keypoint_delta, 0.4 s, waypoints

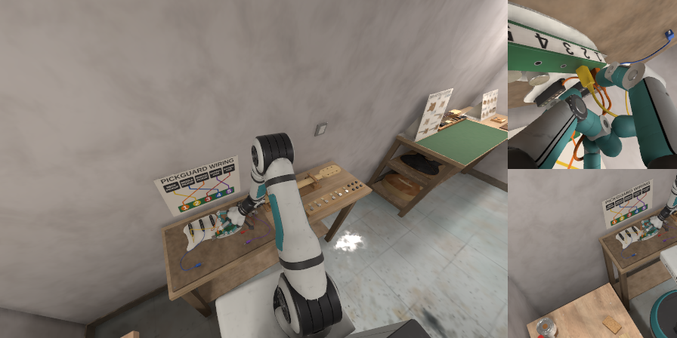R -161 827 459, -69 69 -22, -66 -72 -20, 38, tips 0 28 99, 19 -6 147, 16 21 108, -16 22 108, -19 -7 147. Base. Camera 1742, 0 67 75, 100 0 0

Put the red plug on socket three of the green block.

R535472499496497509499504522t500500501i501499500m500500500r500500500l500500500 B500500500
